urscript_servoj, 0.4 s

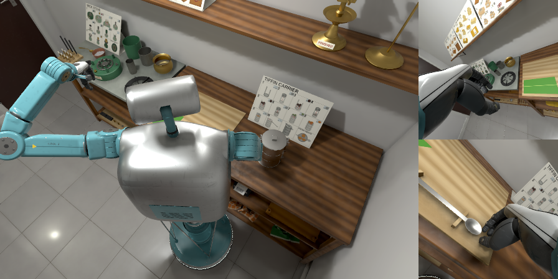R joints 30 16 -85 94 -5 -94 112, 334 -73 25, 0 1 -100, 86 -51 0, 12, tips 15 33 124, 21 60 125, 4 60 125. L joints 53 115 -10 130 102 -75 41, 312 400 582, 14 2 -99, -98 -16 -14, 36, tips 15 -22 124, 21 -72 126, 4 -73 125. Torso joints 468. Base. Camera -443 -180 1296, 56 7 -83, 6 -100 -5
servoj([0.5209, 0.2880, -1.4841, 1.6379, -0.0841, -1.6481, 1.9495]) # right
rq_move(223) # right
set_thumb([0.015, 0.033, 0.124]) # right
set_index([0.021, 0.060, 0.125]) # right
set_middle([0.004, 0.060, 0.125]) # right
servoj([0.9185, 2.0133, -0.1826, 2.2616, 1.7786, -1.3108, 0.7211]) # left
rq_move(159) # left
set_thumb([0.015, -0.022, 0.124]) # left
set_index([0.021, -0.072, 0.126]) # left
set_middle([0.004, -0.073, 0.125]) # left
set_torso([0.468])
set_base([0.000, 0.000, 0.0000])

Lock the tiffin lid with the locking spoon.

servoj([0.5362, 0.2363, -1.4704, 1.5953, -0.0751, -1.6575, 1.9310]) # right
set_index([0.022, 0.060, 0.125]) # right
set_middle([0.004, 0.061, 0.125]) # right
servoj([0.9183, 2.0136, -0.1817, 2.2619, 1.7790, -1.3111, 0.7215]) # left
rq_move(160) # left
set_middle([0.004, -0.073, 0.126]) # left
set_base([0.000, 0.000, -0.0001])
